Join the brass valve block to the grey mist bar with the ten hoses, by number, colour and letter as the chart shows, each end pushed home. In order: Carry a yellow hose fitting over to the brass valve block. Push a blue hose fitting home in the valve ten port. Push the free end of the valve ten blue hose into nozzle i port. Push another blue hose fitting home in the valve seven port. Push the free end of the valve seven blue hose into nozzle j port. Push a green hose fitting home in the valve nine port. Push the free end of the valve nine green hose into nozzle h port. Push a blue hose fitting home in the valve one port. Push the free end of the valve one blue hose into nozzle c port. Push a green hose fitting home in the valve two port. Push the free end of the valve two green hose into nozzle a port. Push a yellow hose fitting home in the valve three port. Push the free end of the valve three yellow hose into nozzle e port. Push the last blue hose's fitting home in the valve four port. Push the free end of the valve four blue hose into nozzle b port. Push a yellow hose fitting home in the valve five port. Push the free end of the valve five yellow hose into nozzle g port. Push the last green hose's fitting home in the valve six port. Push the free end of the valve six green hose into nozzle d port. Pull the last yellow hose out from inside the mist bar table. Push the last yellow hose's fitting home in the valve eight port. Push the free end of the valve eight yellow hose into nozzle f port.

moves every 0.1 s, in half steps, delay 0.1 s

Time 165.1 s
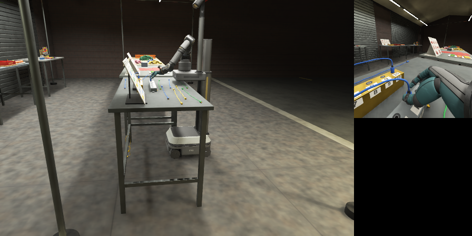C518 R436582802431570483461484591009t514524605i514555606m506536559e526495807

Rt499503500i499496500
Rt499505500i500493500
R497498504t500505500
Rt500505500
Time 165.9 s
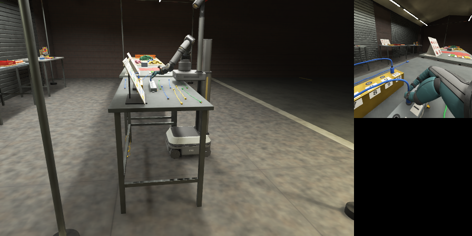C518 R436582802431570483461484591000t513530604i514546605m506536561e526495807

R500506502t500504499i500496499m500501500
R500510502m500500498
R500512502i501496499m500500497
R498512502m500500497
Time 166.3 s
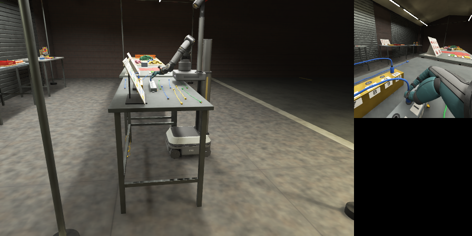C518 R436583802430570483461484591000t514530604i514547605m505537561e526496807

R498510502
Rm500500498
hold
hold
R500508502t498507498i501491497
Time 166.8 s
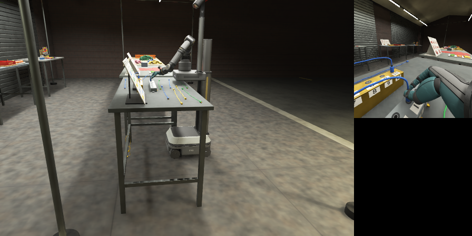C518 R436583802430569483461484591000t516531604i514547606m505537558e526496807

R502510502t498512496i502486495m500500499
R502512502t498515495i502484493m500500498
R502516500m500500497
R500518500t497512495i502486494
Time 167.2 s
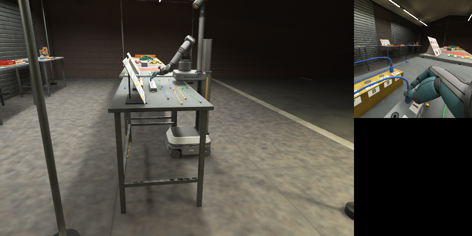C518 R437583802430569483461484591000t517532604i514547606m505537557e526496807

R500522498t497509497i502489496m500500498
R498522498t496505498i501492497m500501498
R498520498m500501499
Ri501492498
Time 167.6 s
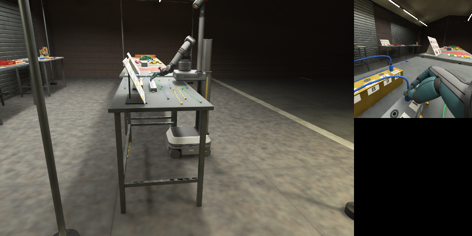C518 R437585802430569483462483591000t517532604i514547605m505537554e527498806

R498516498m500500502
R496508499t496505499
R496502499m500499503
R496502501
Ri501492497m500500501
